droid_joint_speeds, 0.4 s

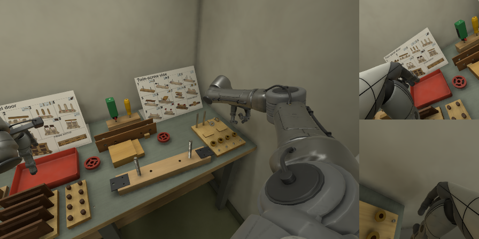R joints 42 72 -59 65 66 -106 116, 471 -736 944, -32 17 -93, -53 -85 3, 9, tips 17 32 122, 18 69 124, 7 47 80, -11 44 72. L joints 69 42 -62 113 44 -91 80, 670 72 1105, 0 0 -100, -100 0 0, 104, tips 9 10 133, 25 -112 135, 7 -113 135, -11 -113 131. Torso joints 810. Base. Head -39 38. Camera 123 -57 1520, 61 -49 -62, -63 -78 0

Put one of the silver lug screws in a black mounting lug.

[-0.12, -0.14, -0.11, -0.23, 0.03, 0.17, 0.18, 0.91, 0.000, 0.000, 0.000, 0.000, 0.000, 0.000, 0.000, 0.000, 0.000, 0.000, 0.000, 0.000, 0.00, 0.00, 0.00, 0.00, 0.00, 0.00, 0.00, 0.00, 0.000, 0.000, 0.000, 0.000, 0.000, 0.000, 0.000, 0.000, 0.000, 0.000, 0.000, 0.000, 0.001, 0.000, 0.000, 0.000, 0.00, 0.00]
